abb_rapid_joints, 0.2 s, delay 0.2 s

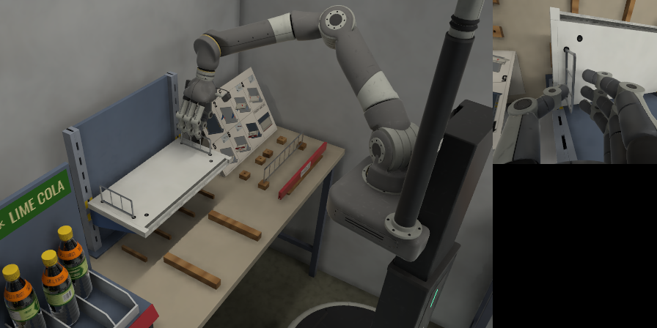R joints 29 53 58 81 -50 75 -94, 688 140 288, -2 29 -96, -16 94 29, 19, tips 0 -22 176, 30 20 178, 0 20 178, -30 20 178. Torso joints 835. Base. Camera -325 1100 1159, 51 -63 -59, -76 -65 3
MoveAbsJ [29.0,53.5,58.1,80.7,-50.4,74.9,-93.7], vmax, fine, tool0;
g_MoveTo 19.3;
Set_thumb [0.0,-22.5,176.0];
Set_index [30.3,20.3,178.0];
Set_middle [0.0,20.1,178.2];
Set_ring [-30.3,19.9,178.5];
Set_torso [834.6];
Set_base [0.0,0.0,0.0];

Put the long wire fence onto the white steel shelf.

MoveAbsJ [35.8,49.1,59.7,85.8,-48.3,72.8,-86.3], vmax, fine, tool0;
g_MoveTo 22.6;
Set_thumb [0.0,-24.2,176.0];
Set_index [30.3,21.9,178.0];
Set_middle [0.0,21.8,178.2];
Set_ring [-30.3,21.7,178.5];
Set_torso [835.9];
Set_base [0.2,0.0,0.0];
